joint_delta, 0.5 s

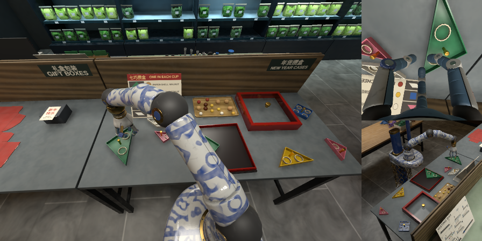R joints -32 52 21 68 -21 63 -13, 500 395 108, 4 -1 -100, 39 92 1, 27, tips 0 -22 147, 19 11 147, -19 11 146. Torso joints 579. Base. Camera 18 147 750, 65 -3 -76, -5 -100 0

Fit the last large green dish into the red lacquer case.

R449607548327443551259499t500500500i499500499m500500500 B500500500
